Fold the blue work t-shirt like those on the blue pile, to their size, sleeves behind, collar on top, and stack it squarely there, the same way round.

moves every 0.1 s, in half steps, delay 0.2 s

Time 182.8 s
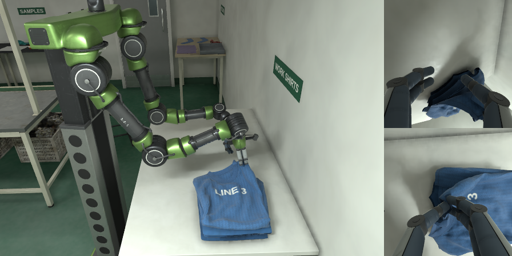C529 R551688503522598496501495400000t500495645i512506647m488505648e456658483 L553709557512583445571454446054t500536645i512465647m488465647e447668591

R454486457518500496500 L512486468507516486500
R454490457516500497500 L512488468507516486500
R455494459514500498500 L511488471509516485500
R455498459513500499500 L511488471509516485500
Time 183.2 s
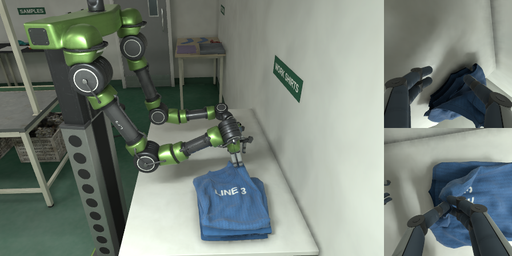C529 R544685497524597507501507400000t500495645i512506647m488505648e449661479 L555706552514584447561451438060t500539646i512463647m488462647e450667590

R458502462510500498500 L509486472507514486500
R462506465508500498500 L508488474505512487500
R470506472 L506490480504510489500
R475506479503500501500 L506492484505508491500
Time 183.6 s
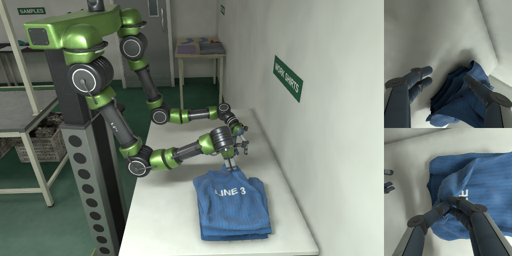C529 R537684490526596515502515401000t500495645i512506647m488505648e442664476 L557705547516585450550449430060t500539646i512462647m488462647e452666589

hold
hold
hold
R497498499
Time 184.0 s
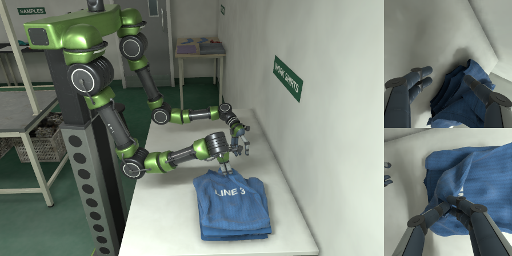C529 R532685486526595517502517401000t500495645i512506647m488505648e439665475 L559703544519585451544449426060t500539646i512462647m488462647e454666588

hold
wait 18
L500498487499504498500t500492500i500508500m500508500
L505498473501506497500t500488500i500512500m500512500
L510498454505510496500t500488500i500512500m500512500
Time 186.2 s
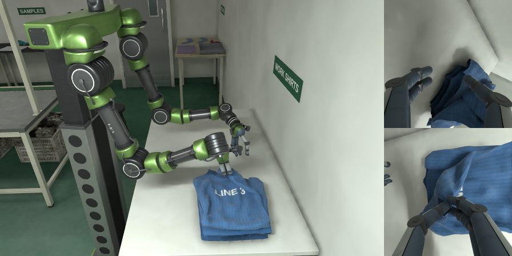C529 R532685485526595517502517401000t500495645i512506647m488505648e439665475 L559703544519585451543449426059t500539646i512463647m488463647e454666588

L513500441506514495500t500487499i500513499m500513499
L514498434506516495500t500487499i500513499m500513499
L513498432506516495500t500491498i500507498m500507498
L512498435506516495500t500498500i500502500m500503500
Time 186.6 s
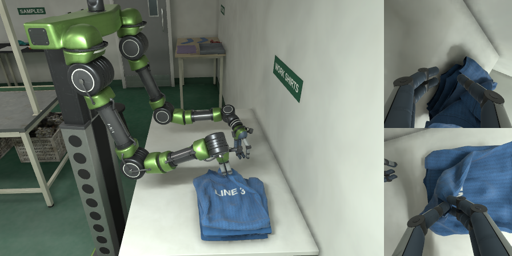C529 R532685485526595517502517401000t500495645i512506647m488505648e439665475 L561703536518586452537449422031t500524646i512477647m488477647e457665587

L510498436506516493500t500497499i500503499m500503499
L512498440506516493500t500486495i500511497m500511497
L510498440506516493500t500499500i500501500m500501500
L509498443506516495500t500491497i500508498m500508498
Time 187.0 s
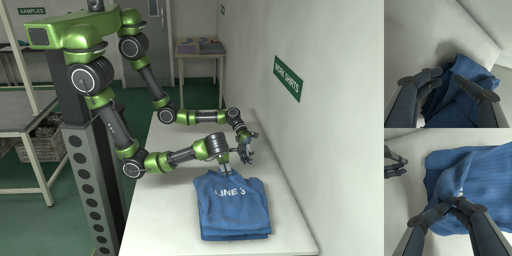C529 R532685485526595517502517401000t500495645i512506647m488505648e439665475 L563704525516587454528451417018t500518644i512483646m488483646e463662583

L507498444506516495500t500506503i500496502m500496502
L504498447506516495500t500496499i500503499m500503499
L503498450506516493500t500506503i500496502m500496502
L502498451506516493500
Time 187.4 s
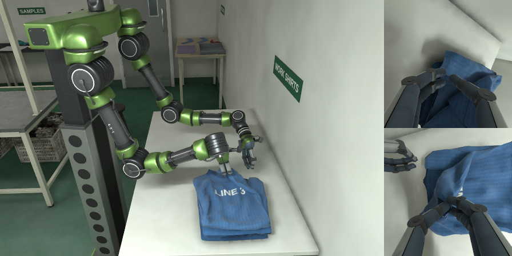C529 R532685485526595517502517401000t500495645i512506647m488505648e439665475 L565704515514589456518454413007t500512643i512487645m488488645e469659578

L502500453506516495500
L501508453505514496500
L500520458503510497500
L498532461500508496500
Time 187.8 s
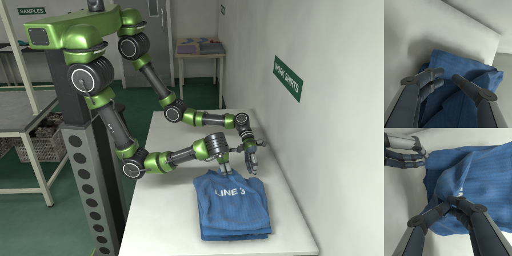C529 R532685485526595517502517401000t500495645i512506647m488505648e438665475 L566704506513590458508457410014t500516645i512485646m488485646e474656574

L498538468500506496500
L497536475
L498528481501504497500
L498516490
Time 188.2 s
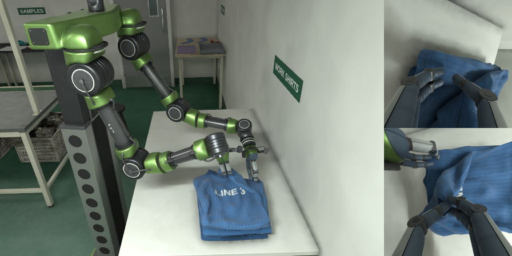C529 R532685485526595517502517401000t500495645i512506647m488505648e438665475 L566709500513590458503457410015t500516645i512485647m488485647e478653570

hold
hold
hold
hold
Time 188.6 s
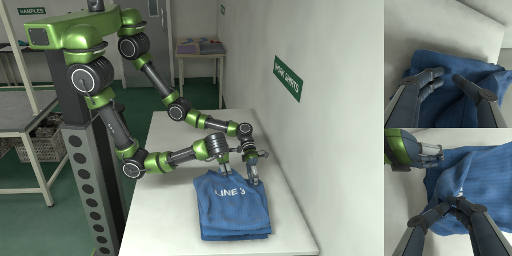C529 R532685485526595517502517401000t500495645i512506647m488505648e438665475 L566713498513590458501458409015t500516645i512485647m488485647e479651569

hold
L497498503
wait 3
L499502503
L498504501
L496504502498500501500
L491502500497500503500
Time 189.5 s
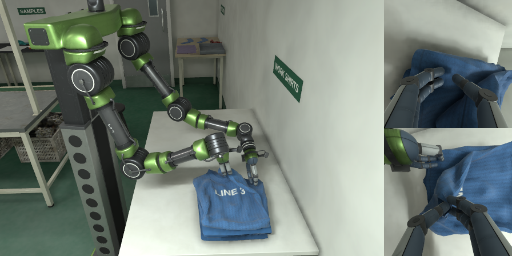C529 R532685485526595517502517401000t500495645i512506647m488505648e438665475 L566713498513590458501458409015t500516645i512485647m488485647e479651569

L486500502497502503500
L481500502495502504500
L478498501495502504500
L478498499494502505500
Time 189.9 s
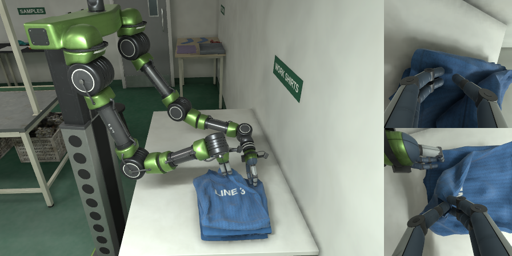C529 R532685485526595517502517401000t500495645i512506647m488505648e438665475 L565713498512590457502457410015t500516645i512485647m488485647e479651569

L478498499494504505500m500499500
L478498499494504507500
L478498501496504506500
L480498500496502506500
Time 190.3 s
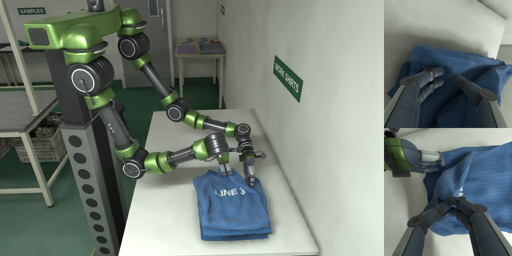C529 R532685485526595517502517401000t500495645i512506647m488505648e438665475 L562713498509588454502454411015t500516645i512485647m488485647e478653570

L485500500497502503500
hold
L496498500
hold
